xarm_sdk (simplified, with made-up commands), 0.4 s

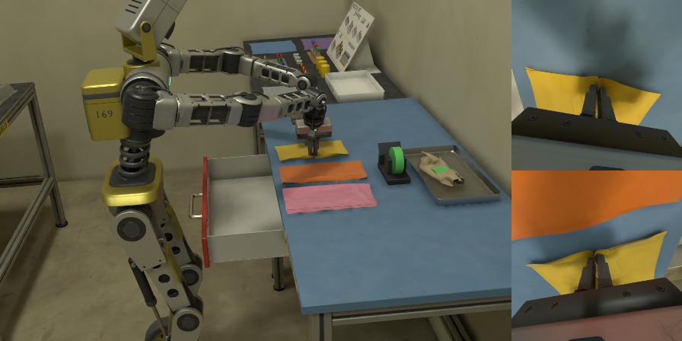R 542 115 897, 0 23 -97, -100 2 0, 7. L 544 201 895, 0 -9 -100, 100 -2 0, 6. Base. Camera 238 -1640 1713, 6 90 -44, 99 -9 -6
right.set_servo_cartesian([541.7, 114.6, 896.6, 179.8, 13.3, -91.3])
right.set_gripper_position(50)
left.set_servo_cartesian([543.6, 201.0, 895.3, 179.7, 5.0, 88.6])
left.set_gripper_position(44)
base.move(0.0, 0.0, 0.0)

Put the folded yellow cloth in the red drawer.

right.set_servo_cartesian([542.1, 113.3, 900.6, 179.6, 13.1, -91.3])
right.set_gripper_position(54)
left.set_servo_cartesian([544.0, 201.9, 900.3, 179.8, 4.9, 88.6])
left.set_gripper_position(57)
